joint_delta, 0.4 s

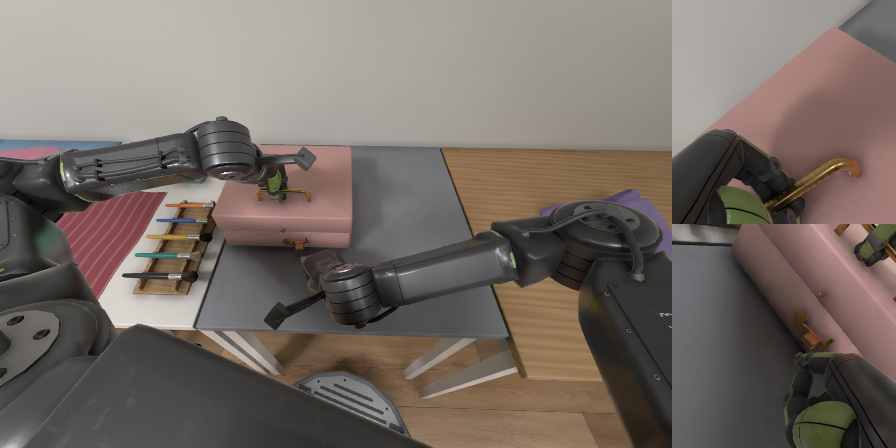R joints 82 1 -107 118 -144 73 -93, 295 135 22, 0 1 -100, 74 67 0, 0, tips 28 83 84, 25 128 112, 5 40 64, -9 37 59, -21 38 54. L joints 70 69 -68 133 50 -89 79, 422 277 131, 1 -1 -100, -95 -31 -1, 0, tips 16 -44 123, 24 -51 124, 6 -50 124, -10 -43 57, -21 -41 52. Torso joints 353. Base. Head 19 52. Camera 92 27 535, 59 21 -78, 33 -94 0

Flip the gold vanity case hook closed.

R499485502443512466473500t500500500i500503498m500500500r500500500l500500500 L495498495499498501501501t501490496i499505498m499505497r499500499l500500499 B500500500 E499500
